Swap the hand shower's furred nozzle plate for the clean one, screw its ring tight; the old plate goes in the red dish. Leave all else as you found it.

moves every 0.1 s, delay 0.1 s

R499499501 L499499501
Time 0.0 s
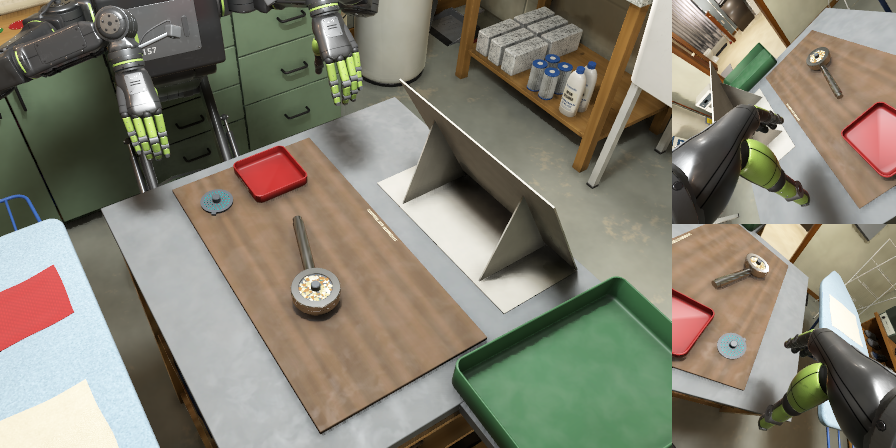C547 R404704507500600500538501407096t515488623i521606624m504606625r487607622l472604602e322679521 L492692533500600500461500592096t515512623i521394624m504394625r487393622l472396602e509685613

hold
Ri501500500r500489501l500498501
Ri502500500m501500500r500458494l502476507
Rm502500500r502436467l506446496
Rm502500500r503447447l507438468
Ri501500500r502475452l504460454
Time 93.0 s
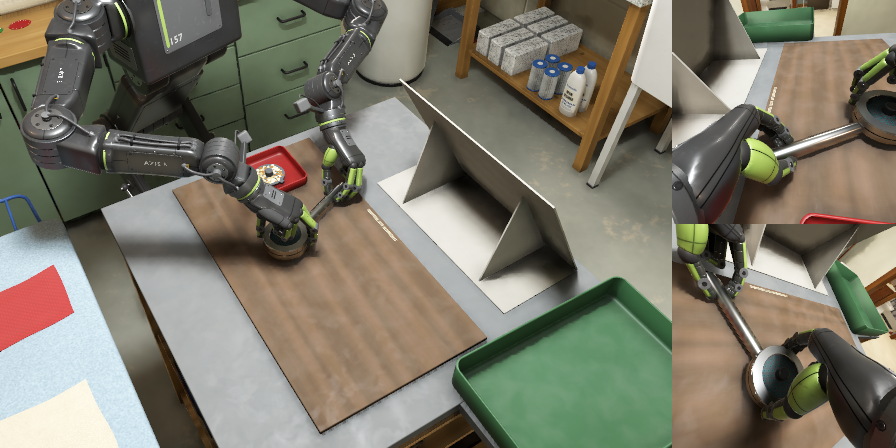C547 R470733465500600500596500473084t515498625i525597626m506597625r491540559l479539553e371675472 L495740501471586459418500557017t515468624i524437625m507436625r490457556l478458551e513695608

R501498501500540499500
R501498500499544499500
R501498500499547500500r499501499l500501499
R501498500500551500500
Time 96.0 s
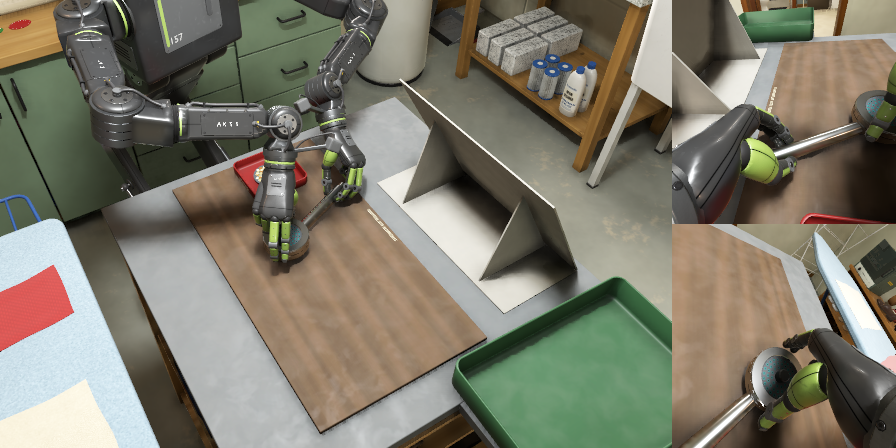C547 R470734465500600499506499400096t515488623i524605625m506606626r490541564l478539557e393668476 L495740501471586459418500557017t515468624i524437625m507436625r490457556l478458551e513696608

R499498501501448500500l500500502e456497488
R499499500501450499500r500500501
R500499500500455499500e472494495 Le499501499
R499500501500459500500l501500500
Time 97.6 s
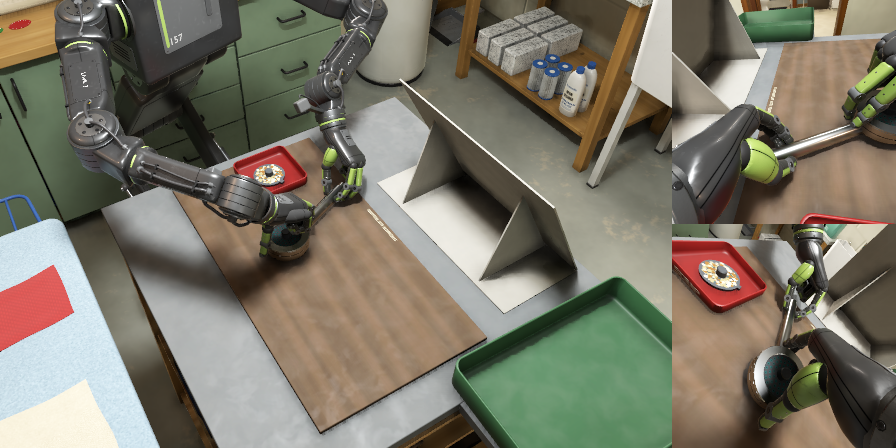C547 R470734465501600500556499583096t515488623i524605625m506606626r490541566l479539559e397681479 L495740501471586459418500557017t515468624i524437625m507436625r490457556l478458551e513695608

R500498501499483501500
R499498501
hold
hold
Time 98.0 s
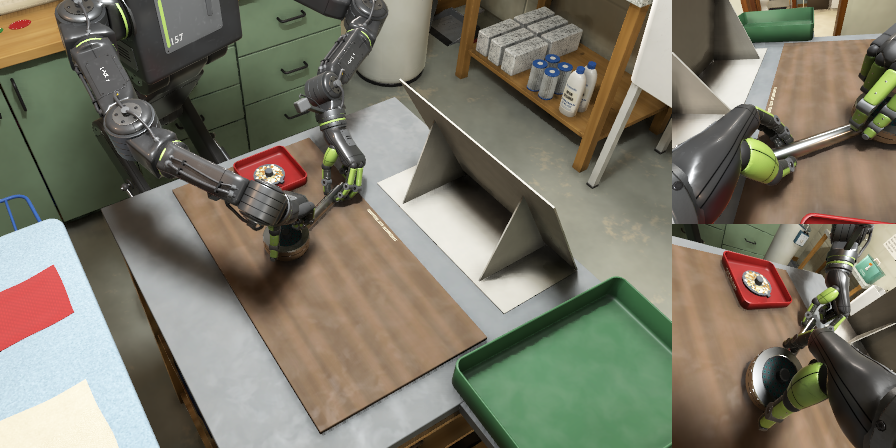C547 R470734465501600500536500593096t515488623i524605625m506606626r490541566l479539559e403680482 L495740501471586459418500557017t515468624i524437625m507436625r490457556l478458551e513695608

Rt500508502i500489501m500490500
R499499501500501500500i500488501m500488500
Rm501489499
R499499500500504500500t500499500i500504499m501500499
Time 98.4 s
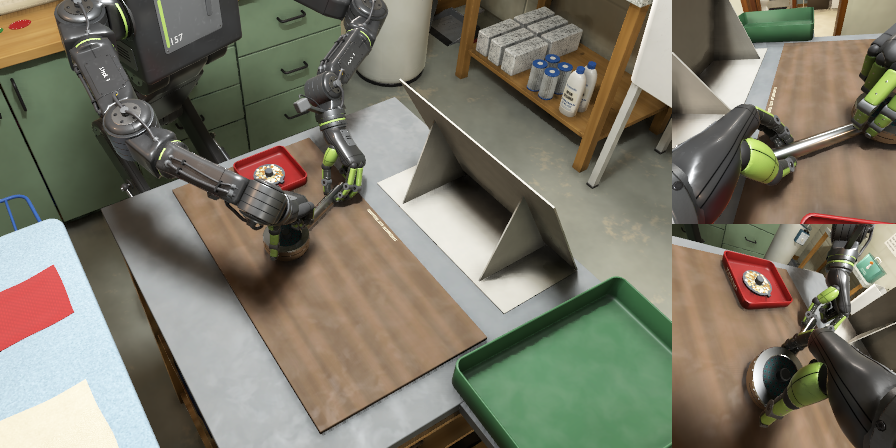C547 R470734465500600500536500593090t515493624i524596626m506598626r490541566l479539559e403680482 L495740501471586459418500557017t515468624i524437625m507436625r490457556l478458551e513695608

R499499500500518500500t500505502i499500501m500499500
R499498500500533500500t500511503i499496501m500496501r500500497l500500498
R498499500500541499500t500515503i499491502m499492501
R499499501499546499500t501512502l501500497e450499486
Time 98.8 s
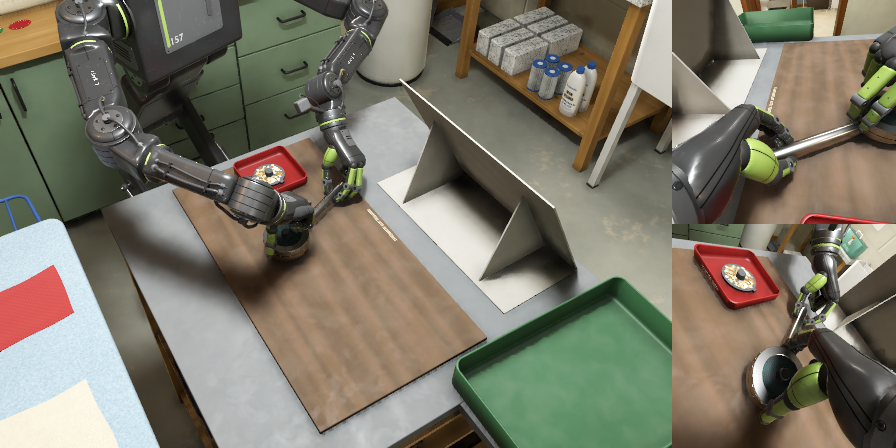C547 R470734465500600500565501576088t515496625i524598626m506598625r490541565l479540558e388682475 L495740501471586459418500557017t515468624i524437625m507436625r490457556l478458551e513695608

R499499501499547499500m499492500r500500497
R499499501500542499500l501500498
R499499501500538499500m500492500r500500497l500500498 Lt502472489i497519493
R500499501500537499500i500492501r500500497l500500498
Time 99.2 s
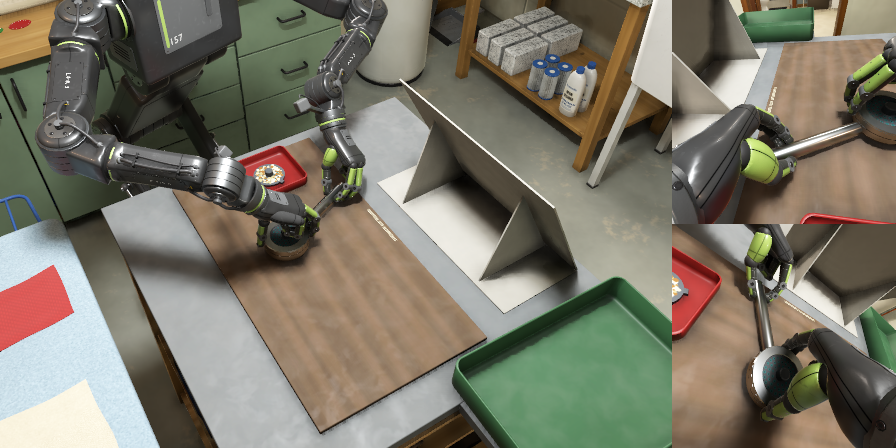C547 R470734465500600500598500520087t515496625i524598626m506598625r490540561l479540556e373679472 L495740501471586459418500557017t515468624i524437625m507436625r490457556l478458551e513695608

R500499501500537500500
R499498501500536500500r500501497l500501498
R499498501499537500500 Lt502473489i496518493m499511496
R500498500499540500500
